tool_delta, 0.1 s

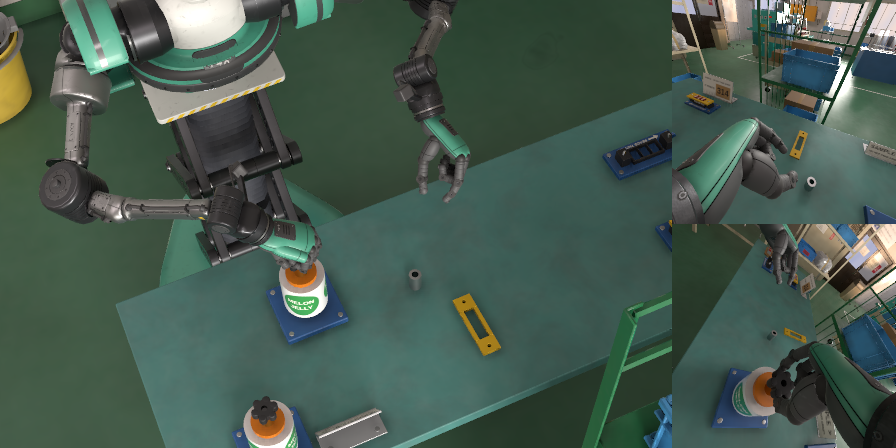R -177 1639 1051, -1 100 0, 100 1 6, 16, tips 11 25 123, 24 69 125, 7 44 67, -10 40 60, -21 40 54. L 77 1619 1178, -30 74 -60, -89 0 45, 17, tips 15 -24 124, 15 -70 125, 7 -43 74, -10 -40 66, -22 -39 59. Base. Camera 1813, -5 82 57, 100 7 0

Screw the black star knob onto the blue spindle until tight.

R504501501500500501486t514532488i497469487m500500498r500501498l500501498 L499501498500500500501t500500500i500500500m500500500r500500500l500500500
